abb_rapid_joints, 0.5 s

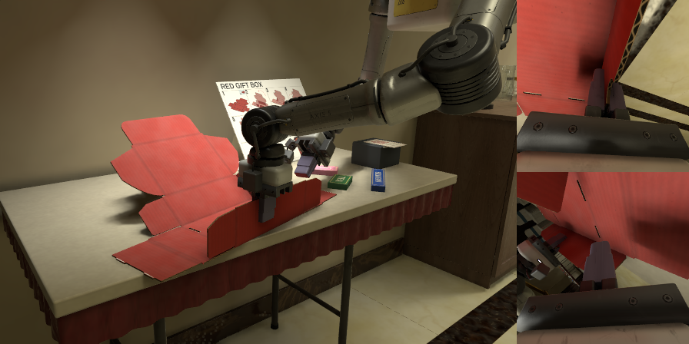R joints 1 13 -51 103 1 -47 108, 360 45 67, 52 51 -69, -58 -38 -72, 0. L joints 36 37 -63 81 50 -73 -98, 494 256 44, 2 -1 -100, -67 74 -2, 3. Torso joints 474. Base. Camera 621 1006 338, -15 -95 -27, -99 15 1
T_ROB_R: MoveAbsJ [1.0,13.4,-51.1,102.5,1.5,-46.7,108.5], vmax, fine, tool0;
T_ROB_R: g_MoveTo 0.0;
T_ROB_L: MoveAbsJ [36.0,36.6,-63.4,80.8,50.3,-73.2,-98.1], vmax, fine, tool0;
T_ROB_L: g_MoveTo 2.7;
Set_torso [474.2];
Set_base [0.0,0.0,0.0];

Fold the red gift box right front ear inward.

T_ROB_R: MoveAbsJ [-5.0,4.9,-54.5,97.0,-15.4,-42.3,108.8], vmax, fine, tool0;
T_ROB_R: g_MoveTo 0.4;
T_ROB_L: MoveAbsJ [36.1,36.3,-63.5,80.4,50.4,-73.2,-98.4], vmax, fine, tool0;
T_ROB_L: g_MoveTo 0.3;
Set_base [-0.1,0.1,0.0];
